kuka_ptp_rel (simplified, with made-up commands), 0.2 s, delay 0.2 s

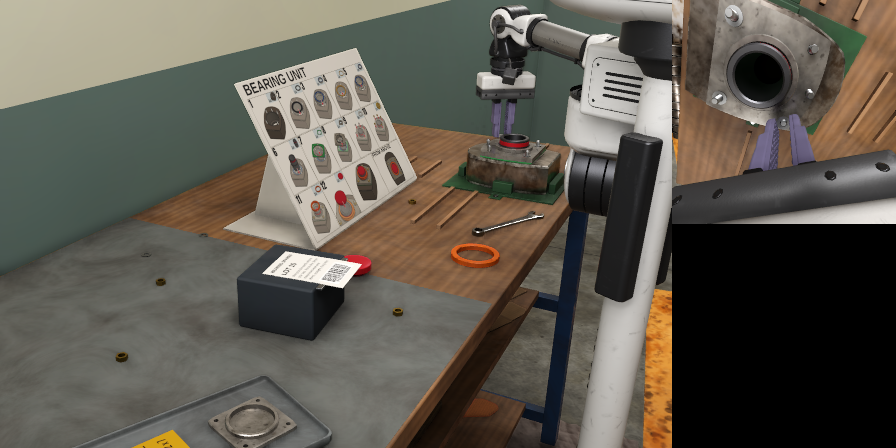R joints 72 99 -86 67 -84 98 -150, 734 -390 948, 0 -1 -100, 56 83 -1, 14. Torso joints 578. Base. Camera -245 845 1360, 72 -58 -38, -62 -78 0

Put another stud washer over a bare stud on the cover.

PTP_REL {A1 0.00, A2 -0.25, A3 -0.17, A4 0.06, A5 -0.16, A6 -0.24, A7 0.02}
GRIP(11.3)
